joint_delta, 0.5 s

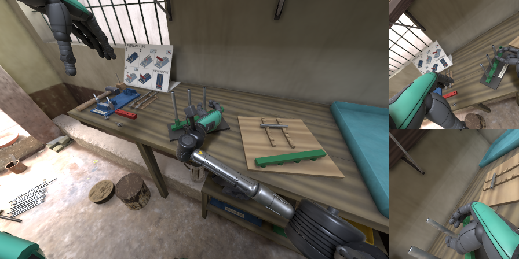R joints 55 1 -68 88 -44 -87 168, 617 80 980, 92 38 -2, 38 -92 -5, 25, tips 15 27 125, 23 67 126, 7 67 125, -10 40 66, -21 39 59. L joints 129 76 -74 113 91 -98 37, 439 312 1181, 0 0 -100, -100 0 0, 96, tips 15 12 123, 21 -106 124, 4 -106 125, -13 -107 122, -28 -104 102. Torso joints 203. Base. Camera 164 19 1258, 73 18 -66, 20 -98 -4

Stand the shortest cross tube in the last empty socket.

R566552550653654466239499t500500500i500500500m500499501r500500500l500500500 B500500500
